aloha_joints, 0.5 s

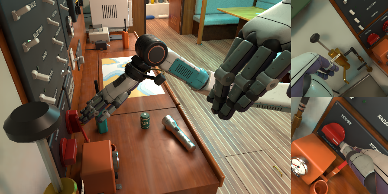R joints 80 45 -33 73 58 -89 3, 681 -369 141, 1 0 -100, 99 15 1, 26, tips 56 104 74, 27 141 91, 5 149 98, -17 143 92, -40 121 80. L joints 140 9 -84 75 93 -98 67, 514 -74 381, 0 0 -100, -100 0 0, 93, tips 15 10 122, 21 -103 119, 4 -105 123, -13 -106 119, -28 -102 98. Torso joints 279. Camera 698 121 520, -17 -83 -53, -98 20 -1
[2.447, 0.153, -1.467, 1.316, 1.626, -1.707, 1.173, 1.00, 0.015, 0.010, 0.122, 0.021, -0.103, 0.119, 0.004, -0.105, 0.123, -0.013, -0.106, 0.119, -0.028, -0.102, 0.098, 1.392, 0.783, -0.568, 1.280, 1.005, -1.545, 0.044, 0.28, 0.056, 0.104, 0.074, 0.027, 0.141, 0.091, 0.005, 0.149, 0.098, -0.017, 0.143, 0.092, -0.040, 0.121, 0.080, 0.279]

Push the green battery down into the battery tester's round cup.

[2.447, 0.153, -1.467, 1.316, 1.626, -1.707, 1.172, 1.00, 0.015, 0.010, 0.122, 0.021, -0.103, 0.119, 0.004, -0.105, 0.123, -0.013, -0.106, 0.119, -0.028, -0.102, 0.098, 1.353, 0.832, -0.543, 1.384, 1.033, -1.584, 0.090, 0.29, 0.056, 0.104, 0.074, 0.026, 0.140, 0.092, 0.004, 0.150, 0.097, -0.017, 0.142, 0.091, -0.040, 0.121, 0.080, 0.279]
